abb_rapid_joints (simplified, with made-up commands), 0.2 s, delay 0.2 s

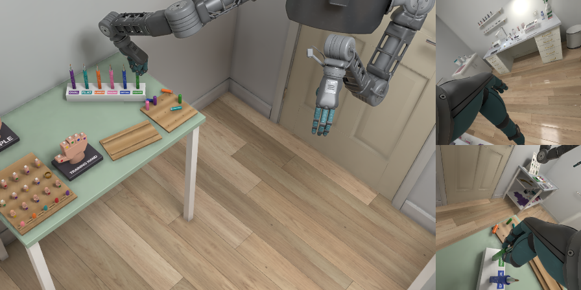R joints 74 40 126 72 -96 -91 163, 141 -684 889, -1 -11 -99, 12 99 -11, 5, tips 15 36 124, 24 58 125, 6 54 125, -10 43 56. L joints 25 -9 -37 120 -16 -115 29, 459 -3 1137, 0 0 -100, -100 0 0, 96, tips 15 12 123, 21 -106 124, 4 -106 125, -13 -107 122. Torso joints 466. Base. Camera 1638 -170 2301, -65 -7 -76, -19 98 7
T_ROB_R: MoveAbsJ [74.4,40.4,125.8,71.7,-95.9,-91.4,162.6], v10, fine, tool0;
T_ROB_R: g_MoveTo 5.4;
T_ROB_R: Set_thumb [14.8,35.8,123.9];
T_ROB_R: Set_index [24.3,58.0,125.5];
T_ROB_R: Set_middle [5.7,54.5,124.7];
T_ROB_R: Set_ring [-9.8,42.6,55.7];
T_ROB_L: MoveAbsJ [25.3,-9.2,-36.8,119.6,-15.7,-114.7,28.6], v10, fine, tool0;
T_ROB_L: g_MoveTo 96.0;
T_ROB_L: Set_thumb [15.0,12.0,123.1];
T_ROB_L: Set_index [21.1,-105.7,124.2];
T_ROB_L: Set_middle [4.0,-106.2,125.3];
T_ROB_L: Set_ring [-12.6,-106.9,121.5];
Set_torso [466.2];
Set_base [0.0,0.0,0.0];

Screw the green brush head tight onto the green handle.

T_ROB_R: MoveAbsJ [72.2,33.4,121.5,72.8,-102.5,-88.0,140.2], v150, fine, tool0;
T_ROB_R: g_MoveTo 14.4;
T_ROB_R: Set_thumb [14.5,31.1,124.0];
T_ROB_R: Set_index [24.0,62.3,125.6];
T_ROB_R: Set_middle [6.9,58.7,124.9];
T_ROB_R: Set_ring [-9.8,42.2,55.7];
T_ROB_L: MoveAbsJ [25.4,-9.2,-36.7,119.6,-15.7,-114.8,28.5], v10, fine, tool0;
